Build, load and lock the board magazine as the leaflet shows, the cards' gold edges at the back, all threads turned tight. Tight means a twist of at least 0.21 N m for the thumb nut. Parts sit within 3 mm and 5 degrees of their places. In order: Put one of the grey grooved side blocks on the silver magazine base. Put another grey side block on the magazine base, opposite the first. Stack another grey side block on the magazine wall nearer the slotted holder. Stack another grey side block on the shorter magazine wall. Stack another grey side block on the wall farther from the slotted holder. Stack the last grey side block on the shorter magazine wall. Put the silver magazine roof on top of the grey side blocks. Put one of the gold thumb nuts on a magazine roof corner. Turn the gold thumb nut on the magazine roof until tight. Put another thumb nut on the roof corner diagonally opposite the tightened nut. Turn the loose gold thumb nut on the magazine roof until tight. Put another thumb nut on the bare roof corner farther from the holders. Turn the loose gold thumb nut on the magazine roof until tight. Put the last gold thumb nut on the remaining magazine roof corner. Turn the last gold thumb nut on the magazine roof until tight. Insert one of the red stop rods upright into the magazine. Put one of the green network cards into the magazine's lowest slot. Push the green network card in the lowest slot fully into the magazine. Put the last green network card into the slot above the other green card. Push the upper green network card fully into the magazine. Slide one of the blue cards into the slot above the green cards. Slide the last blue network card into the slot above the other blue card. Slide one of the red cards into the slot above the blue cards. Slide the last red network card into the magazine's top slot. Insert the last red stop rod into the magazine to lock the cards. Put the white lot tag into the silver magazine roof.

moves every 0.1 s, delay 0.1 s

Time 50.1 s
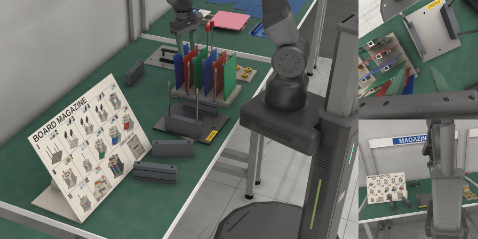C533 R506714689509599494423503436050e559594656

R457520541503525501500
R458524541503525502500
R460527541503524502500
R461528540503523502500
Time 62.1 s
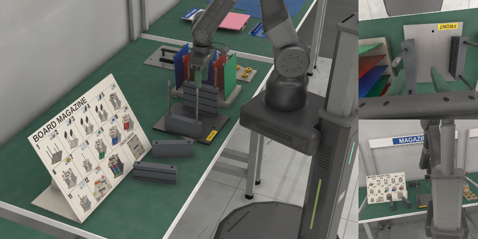C533 R520736666500600500459500409050e556595648

R471492449500490500500
R470496446499489500500
R472501444499488500500
R475507444499488501500
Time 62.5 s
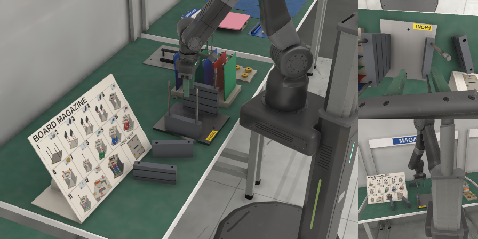C533 R508733644500600501474501403050e556595637

R480514444499487501500
R486523446499486500500
R491531451500488500500
R495536461499490501500
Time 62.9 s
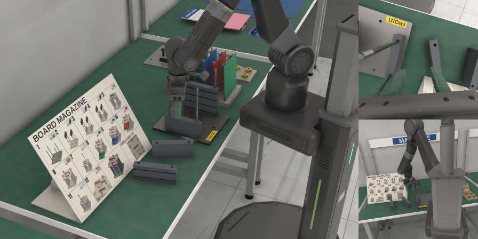C533 R500741619500600501494501400050e547601623

R497534473499492501500
R499528487499496500500
R500518495
R500508499
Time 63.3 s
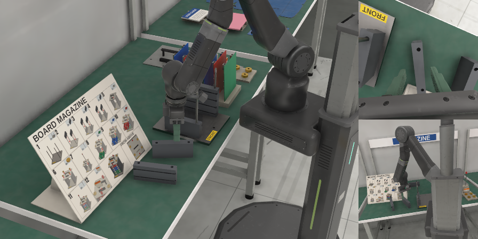C533 R498755609500600500503500400050e537611611

hold
hold
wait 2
R501505501
R501512501
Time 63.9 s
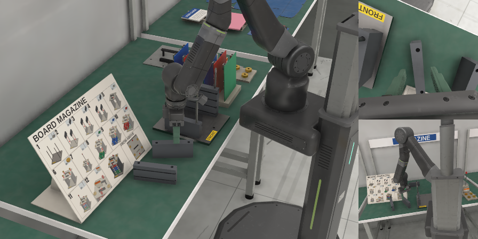C533 R498756609500600500503500400050e535612610

R500517501
R500518501
R501516501
R501512500
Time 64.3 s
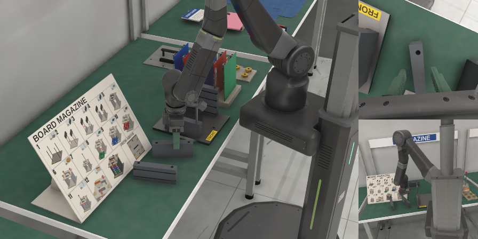C533 R498763609500600500503500400050e530617608

R501506500
R501502501
hold
R501499501500500500460
